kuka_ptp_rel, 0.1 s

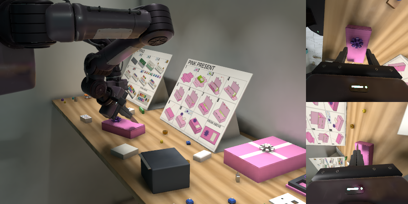R joints 89 27 -119 114 -55 -61 79, 505 -81 880, 74 0 -67, -67 0 -74, 0. L joints 96 11 -121 68 -55 25 63, 557 31 868, -7 -20 -98, 100 -1 -7, 58. Torso joints 739. Base. Camera -338 -922 1265, 73 62 -27, 64 -76 -2

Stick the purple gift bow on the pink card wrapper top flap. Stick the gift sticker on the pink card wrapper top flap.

R: PTP_REL {A1 -0.17, A2 -0.27, A3 0.04, A4 -0.32, A5 0.07, A6 0.00, A7 -0.04}
R: GRIP(5.0)
L: PTP_REL {A1 -0.69, A2 0.46, A3 0.51, A4 -1.07, A5 0.60, A6 1.61, A7 -0.66}
L: GRIP(53.8)
